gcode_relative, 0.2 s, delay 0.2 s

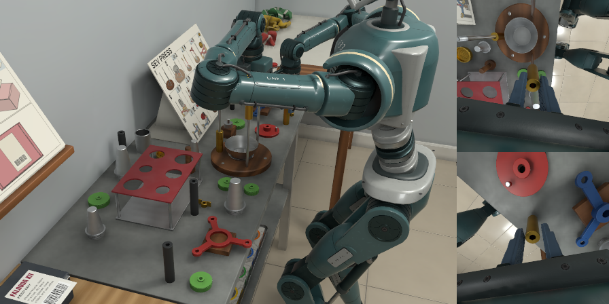R 346 -213 64, 1 0 -100, 94 -35 1, 29. L 337 125 244, 0 -5 -100, -100 4 0, 20. Base. Camera -162 1244 828, 38 -76 -53, -89 -45 1

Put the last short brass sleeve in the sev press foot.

T1 G91 G1 X0.0 Y0.0 Z0.0 A0.0 B0.0 C0.0 S24.3
T2 G91 G1 X-0.2 Y0.3 Z-16.3 A-8.2 B0.1 C0.0 S17.0
